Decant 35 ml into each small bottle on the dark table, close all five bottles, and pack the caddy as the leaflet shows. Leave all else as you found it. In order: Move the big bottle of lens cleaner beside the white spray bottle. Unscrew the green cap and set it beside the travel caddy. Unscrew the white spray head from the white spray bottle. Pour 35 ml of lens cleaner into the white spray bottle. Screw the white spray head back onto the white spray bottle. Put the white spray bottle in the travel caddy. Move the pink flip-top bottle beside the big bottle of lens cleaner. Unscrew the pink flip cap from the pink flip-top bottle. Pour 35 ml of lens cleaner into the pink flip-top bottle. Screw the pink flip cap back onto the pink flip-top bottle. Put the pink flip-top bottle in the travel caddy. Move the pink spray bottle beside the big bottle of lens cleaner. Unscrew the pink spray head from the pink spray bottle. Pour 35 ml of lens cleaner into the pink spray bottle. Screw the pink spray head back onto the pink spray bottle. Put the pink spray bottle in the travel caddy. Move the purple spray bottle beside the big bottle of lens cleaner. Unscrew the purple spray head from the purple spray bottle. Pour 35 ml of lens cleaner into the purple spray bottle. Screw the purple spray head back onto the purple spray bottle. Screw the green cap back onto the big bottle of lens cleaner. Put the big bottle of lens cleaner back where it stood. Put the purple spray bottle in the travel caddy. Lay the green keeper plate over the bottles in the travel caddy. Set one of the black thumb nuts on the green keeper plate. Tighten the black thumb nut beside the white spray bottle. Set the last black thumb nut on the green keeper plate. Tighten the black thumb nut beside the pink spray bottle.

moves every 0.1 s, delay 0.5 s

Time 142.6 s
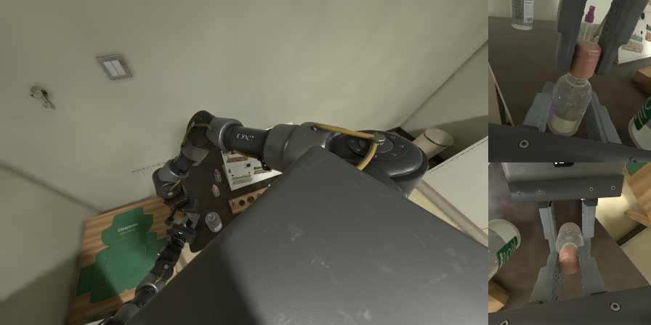C554 R435697316500600500401500514022e474585338 L436709320530522593595501469037e421639216 E456554

R500502500500541500500
R501501500500551500500
R501501500500554500500
R501501500500554500500
R500501500500554500500
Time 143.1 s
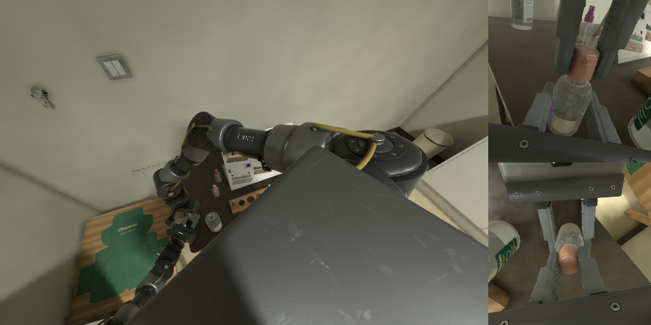C554 R435698316500600500403500525022e475587338 L437709320530522593595500469037e421639216 E456554

R500501500500553500500
R500501500500553500500
R500501500500553500500
R500501500500554500500
R500501501500554500500
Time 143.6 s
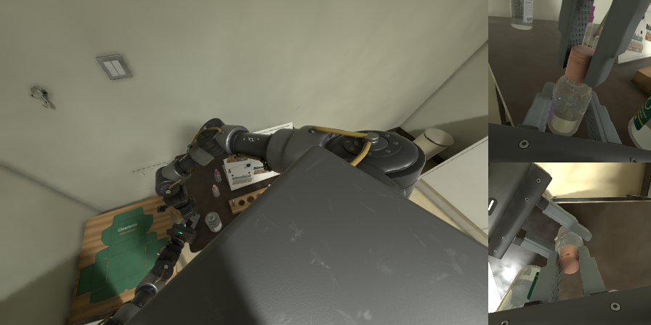C554 R435698316500600500454500589022e479593339 L436709320530522593595501469037e421639216 E456554

R500501501500553500500
R500501501500553500500
R500501501501553500500
R500501501501554500500
R500501501501553500500
